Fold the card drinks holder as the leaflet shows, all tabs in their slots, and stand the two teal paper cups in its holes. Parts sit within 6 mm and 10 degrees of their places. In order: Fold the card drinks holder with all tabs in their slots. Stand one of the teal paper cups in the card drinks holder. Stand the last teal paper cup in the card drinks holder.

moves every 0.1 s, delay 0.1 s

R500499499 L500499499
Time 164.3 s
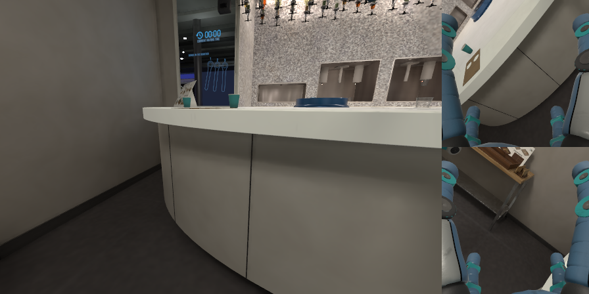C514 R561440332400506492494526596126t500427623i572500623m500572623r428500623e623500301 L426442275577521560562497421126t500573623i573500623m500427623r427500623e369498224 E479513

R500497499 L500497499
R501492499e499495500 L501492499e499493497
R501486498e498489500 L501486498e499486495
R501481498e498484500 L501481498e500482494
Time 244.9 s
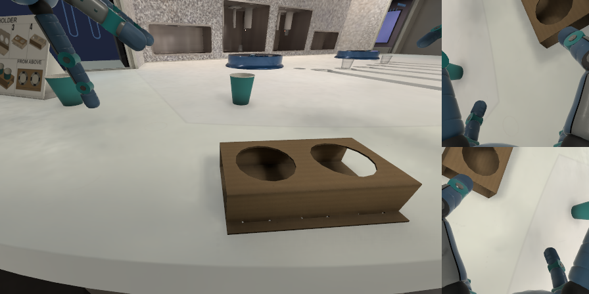C532 R577498310426566517520497598104t500441623i596500608m500559623r404500609e650467238 L482499306574564520526501403105t500559623i593500611m500441623r405500610e377483273 E500531

hold
hold
hold
hold
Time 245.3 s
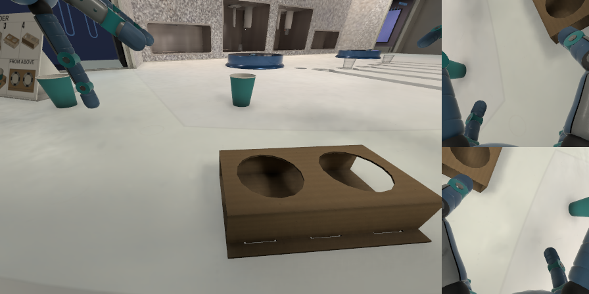C532 R577498310426566517520497598104t500441623i596500608m500559623r404500609e650467238 L482498306574564520526501403105t500559623i593500611m500441623r405500610e377483274 E500531

hold
hold
R487502515500511500500 L483500508500490500500
R473506536500522500500 L467503521500480500500
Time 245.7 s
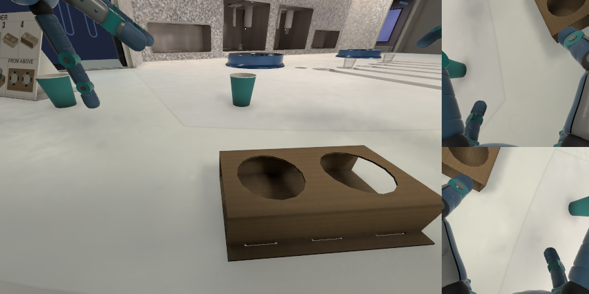C532 R577498310426566516520498598104t500441623i596500608m500559623r404500609e650467237 L482499306574564520526500403105t500559623i593500611m500441623r405500610e377483273 E500531

R465506544500525500500 L459505526500476499500
R464503543500526500500 L459504525500475499500
R464500543501526501500 L459502524500475500500
R464499544501526501500 L458501525501476500500
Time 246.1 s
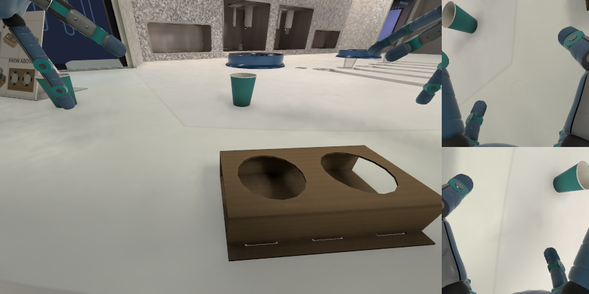C532 R564501328436566540552499586104t500441623i596500608m500559623r404500609e645472251 L466501317563564543556500417105t500559623i593500611m500441623r405500610e369480263 E500531

R464499544501525501500 L456500526501476500500
R465500544501524500500 L454500526500476500500
R468503541501520500500 L454499526500476500500
R470505539501515500500 L454499526500476500500
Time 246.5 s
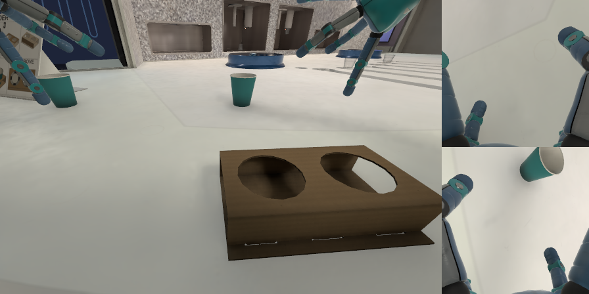C532 R549502347453565560579499562104t500441623i596500608m500559623r404500609e631476272 L447502329544564563582500443105t500559623i593500611m500441623r405500610e364478256 E500531

R473509537501510500500 L454498526500476500500
R475511535500507500500 L455499526501476500500
R476511534500506500500 L457500525501478500500
R476512534501505500500 L460502525500482500500
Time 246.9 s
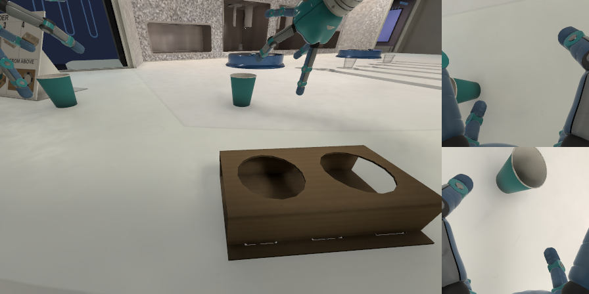C532 R537506364464565567588500548104t500441623i596500608m500559623r404500609e614481285 L426502342519564574597500475105t500559623i593500611m500441623r405500610e363478254 E500531

R475512534501505500500 L463504525500487500500
R477511531501505500500 L465506525500490500500
R486505518 L467508524500493500500
R496501505 L469508524501494501500
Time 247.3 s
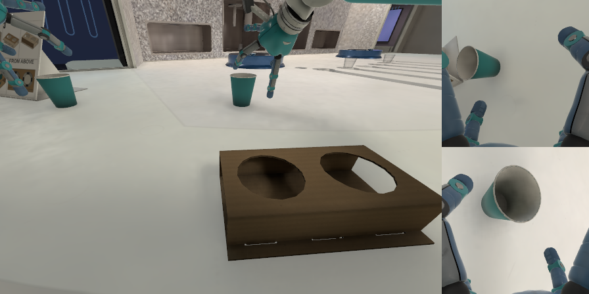C532 R527512379469564570591500541104t500441623i596500608m500559623r404500609e597483293 L409504353502564576600500497105t500559623i593500611m500441623r405500610e364480255 E500531

L470508523501494501500
L469508523500495500500
L468508524500495500500
L468508524500494500500
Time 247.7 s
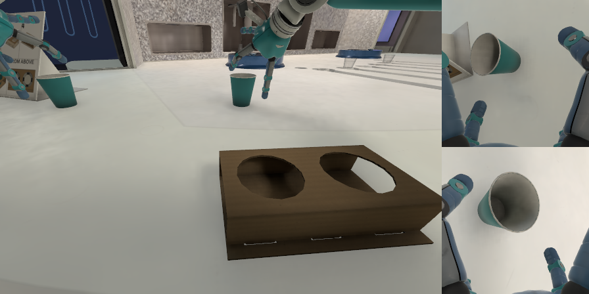C532 R526512381469564570591500541104t500441623i596500608m500559623r404500609e595484294 L395509364496564576600500506105t500559623i593500611m500441623r405500610e366482259 E500531

L469508524500494500500
L472507522500495500500
L483504513
L494500504501499501500
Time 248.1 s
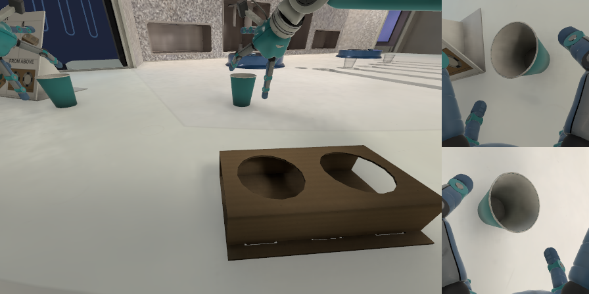C532 R526512381469564570591500541104t500441623i596500608m500559623r404500609e595484294 L381513375490565576599500514105t500559623i593500611m500441623r405500610e371484265 E500531

hold
hold
R500510505 L506507506
R499521511t500506500m500496500 L510516512t500496500m500504500r499500499
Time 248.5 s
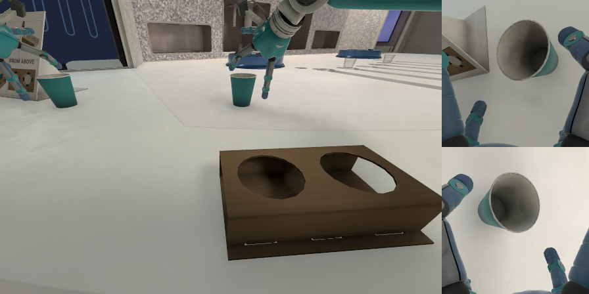C532 R526512381469564570591500541104t500441623i596500608m500559623r404500609e595484294 L380513377489564576599500515105t500559623i593500611m500441623r405500610e371485266 E500531

R497523514m500495500 L508517515t500495500m500505500
R495517513t500505500m500495500 L503513514m500505500
R495512511m500495500 L500510512t500497500m500505500
R495508509m500496500 L499508510500500500500m500504500
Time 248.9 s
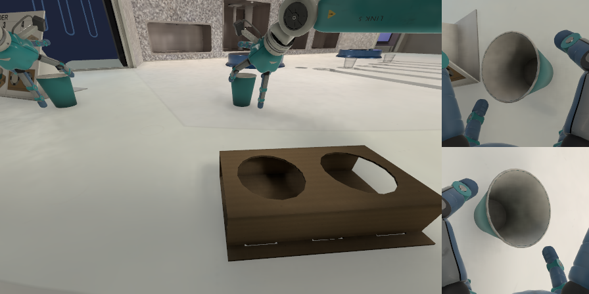C532 R525521386469564570591500541094t500447623i596500608m500555623r404500609e589487294 L383520383489564576599500515097t500555623i593500611m500445623r405500610e376488271 E500531

R497504505t500501500 L499504506t500498500
R499500501t500499500m500498500 Lt500497500
Rt500501500i498500502m500495500r501500501 Lt500499500i503500498m500504500r499500499
Ri496500503r502500502 Lt500499500i501500499m500505500r501500500
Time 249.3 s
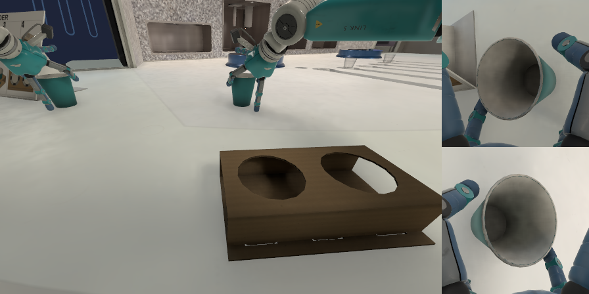C532 R524524389469564570591500540090t500447623i596500608m500551623r404500609e585488295 L382523386489564576599500515091t500552623i593500611m500449623r405500610e379489274 E500531

Rt500503500i496500504m500495500r503500502 Lt500495500i503500497m500505500r498500498
Rt500507500i501500499m500495500r499500499 Lt500489500i502500498m500505500
Rt500511498m500495499 Lm500505500
Rt500505499i502500498m500499500 Lm500505500
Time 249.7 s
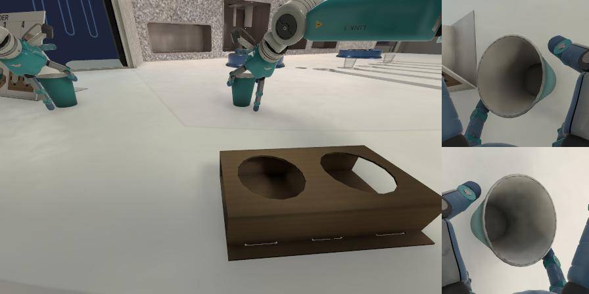C532 R524524389469564570591500540081t500451623i594500610m500546623r406500611e585488295 L382523386489564576599500515080t500547623i595500609m500454623r407500611e379489274 E500531

Rt500501500i501500499m500493498r501500501 Lt500501500m500501500
Rt500502499i503500497m500497499r500500499 Lt500498500i498500502m500504500r499500499
Rt500505500i502500498m500496500r501500501 Li496500503m500504500r500500499
Ri501500499m500498500r502500502 Li496500504r501500500
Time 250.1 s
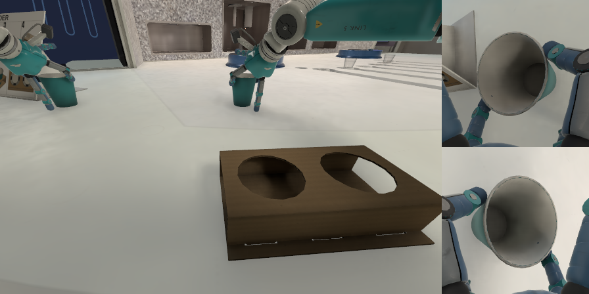C532 R524524389469564570591500540070t500456622i593500611m500540622r405500610e585488295 L382523386489564576599500515072t500542623i596500609m500457623r406500611e379489274 E500531

Rt500503500m500496500r503500503 Lt500497500i496500503m500504500
Ri501500499r503500502 Lr499500499
Ri501500499r501500501
Ri501500499 Lt500497499m500504499
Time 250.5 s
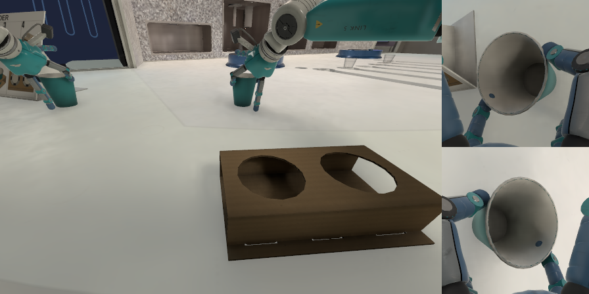C532 R524524389469564570591500540068t500459622i592500612m500540622r407500612e585488295 L382523386489564576599500515070t500541623i591500613m500458623r410500614e379489274 E500531

R500496499 L501496498
R501485498 L504486496500501500500t500498500m500503500
R502472494500498500500 L508475493500503500500
R504468486500495500500 L515472487500506500500t500498500r496500497
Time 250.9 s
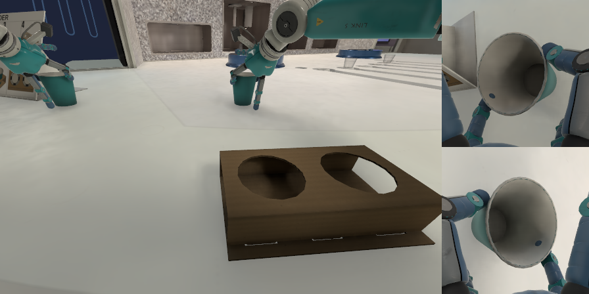C532 R524522389469564570591499540067t500459622i590500614m500540622r407500612e586487295 L383521385489564576599500514069t500541623i590500613m500459623r410500614e379488273 E500531

R508471478499493500500 L523476481500509500500i501500499
R511474471499490500500 L529480477500510500500t500499500m500502500
R513478465500487500500 L532482476500511500500i502500499
R515485458500485501500 L535484474500513500500i502500499
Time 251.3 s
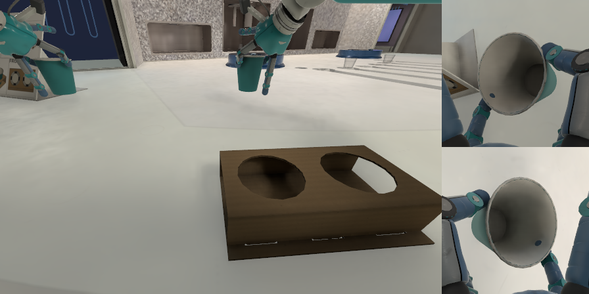C532 R527510381462564566587500550067t500459622i590500614m500540622r407500612e597482293 L393511378498564577600500502069t500540623i591500613m500459623r407500612e373484268 E500531

R516490454500484501500 L537488472500514500500m500501500r499500499
R517494451500482500500 L540492469500515499500i501500499
R518497449499481500500 L542495468500515499500i502500498r499500499
R519499447499480500500 L544498467500516500500r498500498
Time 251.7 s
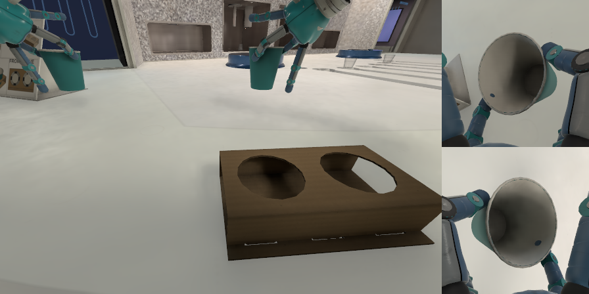C532 R534505359446564554570499571067t500459622i590500614m500539622r407500612e620480282 L411506364516564575598500479069t500541624i593500611m500458624r407500612e368482261 E500531

R518499447500480501500 L545499467500516500500
R518499448499480501500 L545499467500516500500
R518499448499480500500 L545498467500516500500
R518499448500480500500 L545499467500517500500
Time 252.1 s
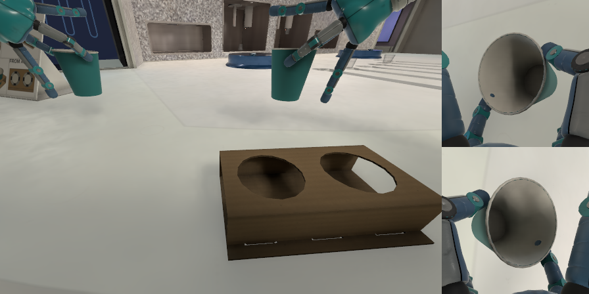C532 R540505338434564538550500587067t500459622i590500614m500539622r407500612e631480272 L429506352531564570591500459069t500541624i593500612m500458624r408500612e366482259 E500531

R518499448500479501500 L544499467500517500500
R518499448499479501500 L545499467499516500500
R518499449499480500500 L545499468499516500500
R517499452500481500500 L545499468500517500500
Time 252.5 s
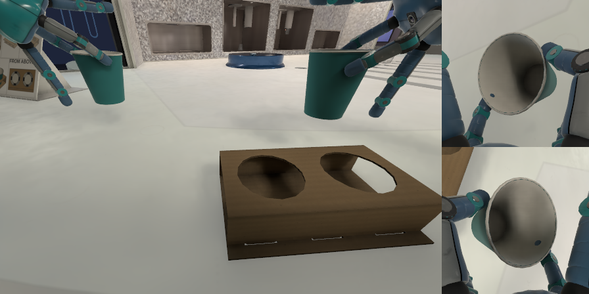C532 R548505315425564517522499598067t500459622i590500614m500539622r407500612e641479258 L449506337547564560579501438069t500541624i593500612m500458624r408500612e368483261 E500531

R515500456500483501500 L545498467500517500500
R513502461499487501500 L545499467500517500500e513503517
R511503468499491500500 L545499468500518500500e515504519
R507502482500495500500 L545499467500518500500
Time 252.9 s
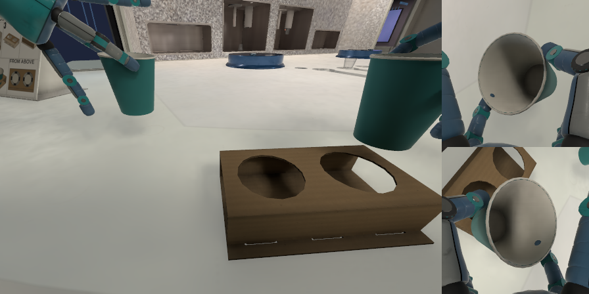C532 R555506294423564497496500600067t500459622i590500614m500539622r407500612e648476244 L471506321562564545558501418069t500541624i593500612m500458624r408500612e374486269 E500531

R502500494500498500500 L545499467500517500500
L545498468500517500500
L545499468499518500500
L544499468499517500500
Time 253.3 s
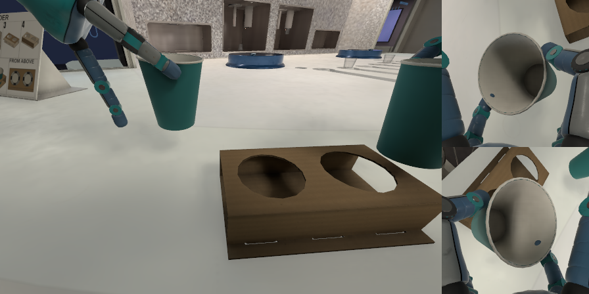C532 R556507291424564495493500600066t500459622i590500614m500539622r407500612e648476243 L491506306572564527534501406069t500541624i593500612m500458624r408500612e386489280 E500531

L541500470500515500500
L537500474500512500500
L532501477500510500500
Rm500498499 L528502479500507499500
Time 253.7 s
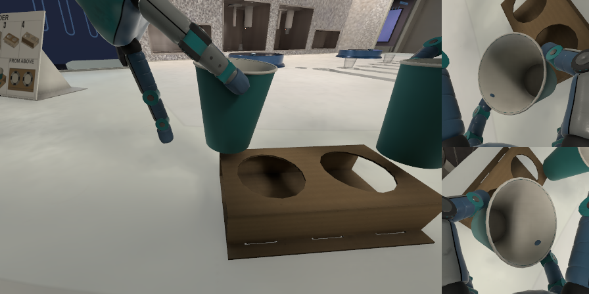C532 R556507291424564495493500600066t500459622i590500614m500539622r407500612e648476243 L508506293576565511514500401069t500541624i593500612m500458624r408500612e400491288 E500531

L524502481500505499500
L514501489500503500500
L505499496
hold
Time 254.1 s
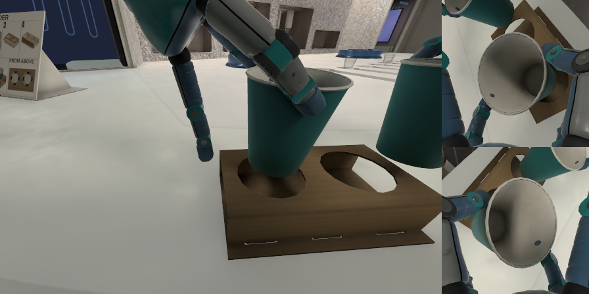C532 R556507291424564495493500600066t500459622i590500614m500539621r407500612e648476243 L516507287576564506507500400069t500541624i593500612m500458624r408500612e407493291 E500531

hold
L497508500
L495517501
L495521501
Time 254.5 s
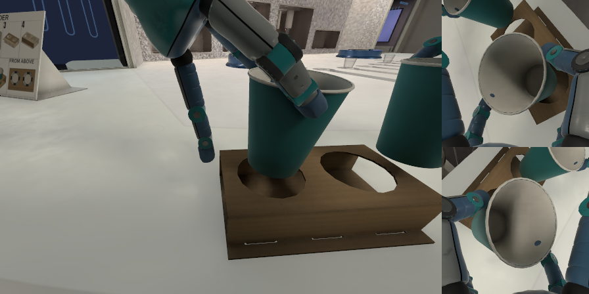C532 R556507291424564495493500600066t500459622i590500614m500539621r407500612e648476243 L516509287576564506507500400069t500541624i593500612m500458624r408500612e406494290 E500531

L498521501
L500520500
L500516499
L499513499
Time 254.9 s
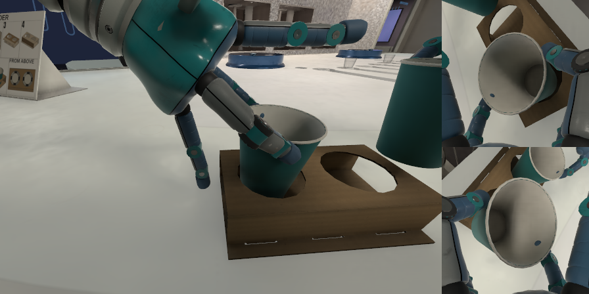C532 R556507291424564495493500600066t500459622i590500614m500539621r407500612e648476243 L515518288577564506507500400069t500541624i593500612m500458624r408500612e404500287 E500531

L500509500t500500499i502500498
L500504499t500500499i501500499m500501500r499500499
Lt500501500i501500500m500499500r499500500
L500499499t500503501m500497500
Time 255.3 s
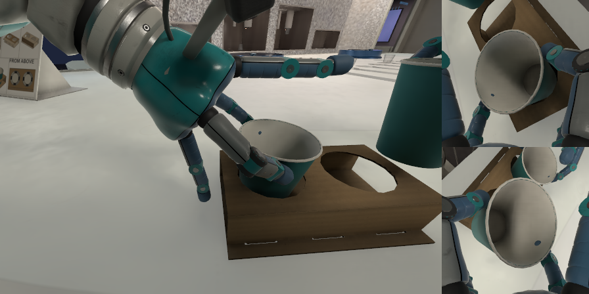C532 R556507291424564495493500600066t500459622i590500614m500539621r407500612e648476243 L515523288577564506507500400069t500541623i592500612m500459624r408500612e404503285 E500531

Lt500504501i501500499m500496500r499500499
Lt500508500i502500498m500492500r498500498
Li503500498r497500498
Lr497500497
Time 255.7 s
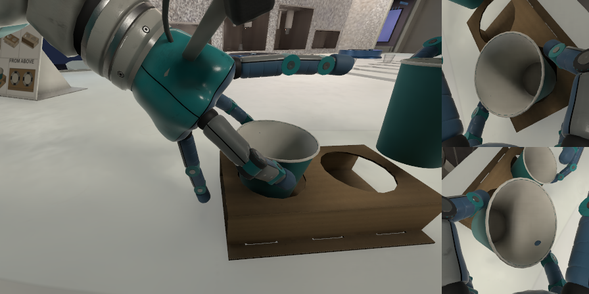C532 R556507291424564495493500600066t500459622i590500614m500539621r407500612e648476243 L515523288577564506507500400078t500545624i593500612m500455624r408500612e404503285 E500531

L499497499i503500498r497500498
L497486499
R499499499 L493474499t500504500m500496500
R493500500 L487468499t500510500m500491500
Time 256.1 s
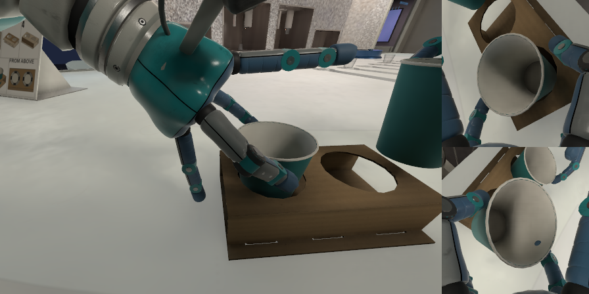C532 R556507291424564495493500600066t500459622i590500614m500539621r407500612e648476243 L514520288577564506507500400086t500550623i596500609m500450624r404500609e403501286 E500531

R485502501 L480468499
R482503501 L472471503
R482503501 L465474508
R482502501 L460478512500501500500i502500498
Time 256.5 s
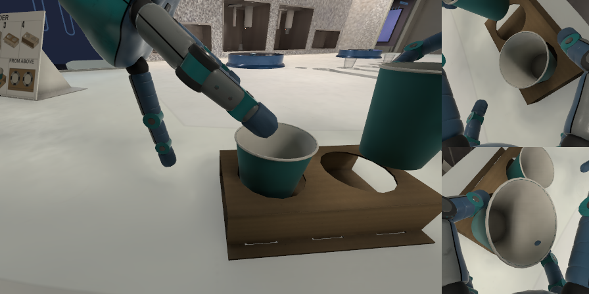C532 R551508291424564495493500600066t500459622i590500614m500539621r407500612e646479247 L506508288576564506508500400104t500559623i595500610m500442624r404500609e396492286 E500531

R483502501 L460483514
R490501500 L474490509
hold
R501499499 L500499500
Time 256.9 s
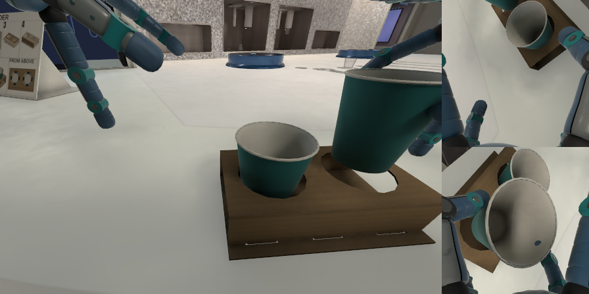C532 R544509292424564495493500600066t500459622i590500614m500539621r407500612e644482253 L491501293577564505507500400105t500559623i595500610m500442624r404500609e382485277 E500531

hold
hold
L500499499
hold
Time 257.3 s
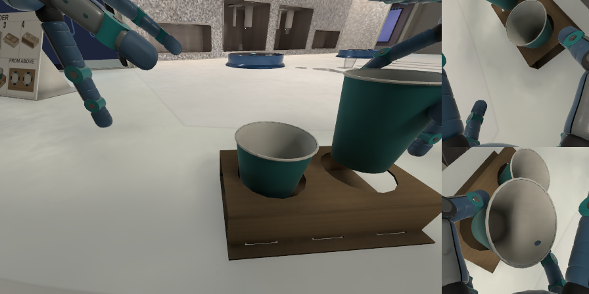C532 R544509292424564495493500600066t500459622i590500614m500539621r407500612e644482253 L491501294577564505507500400105t500559623i595500610m500442624r404500609e382485277 E500531

L501499499
hold
hold
R501508500
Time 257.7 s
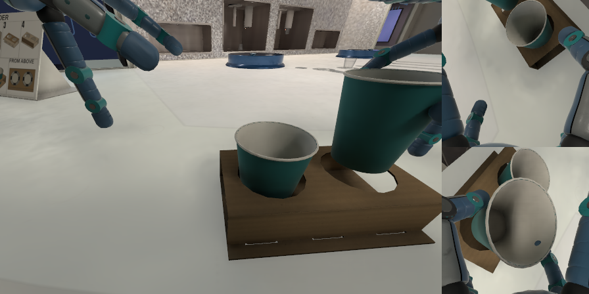C532 R544509292424564495493500600066t500459622i590500614m500539621r407500612e643482253 L491501294576564505507500400105t500559623i595500610m500442624r404500609e382485277 E500531

R502517500e501504497
R502521500e500507497
R501521500
R500519499
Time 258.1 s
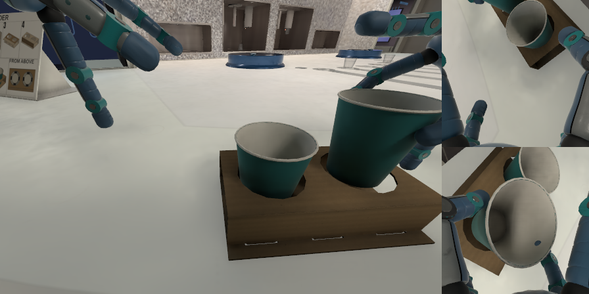C532 R545516293424564495493500600066t500459622i590500614m500539621r407500612e644484252 L491501294576564505507500400105t500559623i595500610m500442624r404500609e382485277 E500531

R500515499
R500511499
R500509499i502500499
Rt500501500i501500499m500499500
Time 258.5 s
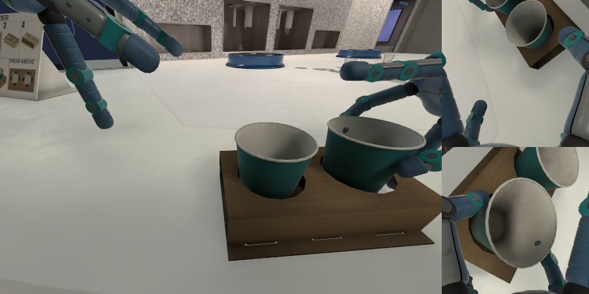C532 R545524292424564495493500600066t500459622i590500614m500539621r407500612e643489251 L491501294576564505507500400105t500559623i595500610m500442624r404500609e382485277 E500531

Rt500499501i500500499m500501501
Rt500497501i499500500m500503502
Rt500496501m500504502
Rt500493500i502500499m500507501r499500499
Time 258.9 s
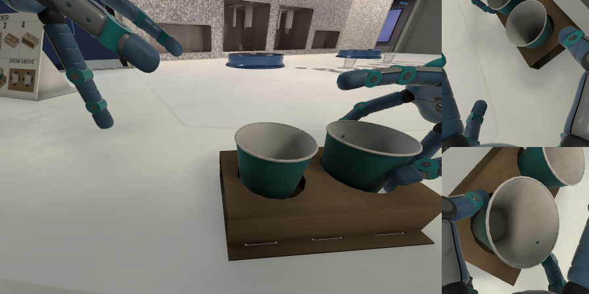C532 R545525292424564495493500600069t500458623i590500613m500540622r407500612e643489251 L491501294576564505507500400105t500559623i595500610m500442624r404500609e382485277 E500531

Ri504500497m500507500r498500498
Rt500496500i505500497m500506500r497500498
Rt500498500i504500497
Rr497500497
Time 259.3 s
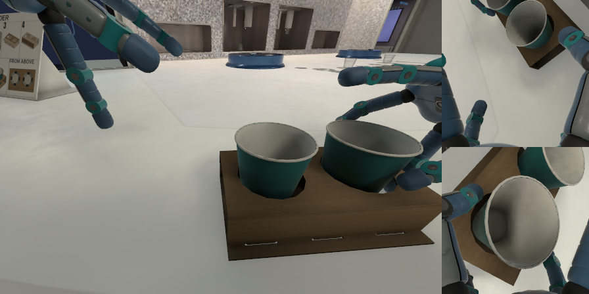C532 R545525292424564495493500600082t500451623i593500611m500547623r407500611e643489251 L491501294576564505507500400105t500559623i595500610m500442624r404500609e382485277 E500531

hold
hold
R503487500
R507474500t500496500i500500499m500505500
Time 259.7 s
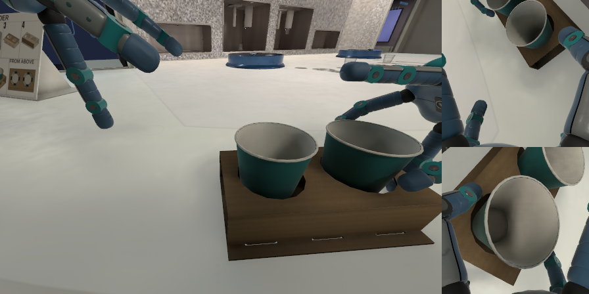C532 R545525292424564495493500600085t500451623i596500609m500549623r404500609e643489251 L491501294576564505507500400105t500559623i595500610m500442624r404500609e382485277 E500531

R513468501t500490500m500510500
R519468502i501500499
R527470507i503500497
R533474513i503500497
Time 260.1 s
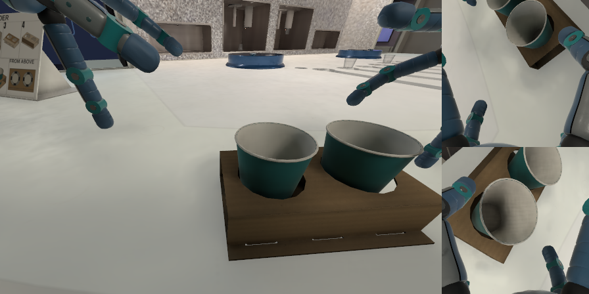C532 R551512293424565495493500600101t500442623i594500611m500557624r404500609e646481248 L491501294577564505507500400105t500559623i595500610m500442624r404500609e382485277 E500531

R538479518i503500497
R537484520i502500498e502489495
R523490513
R508496504
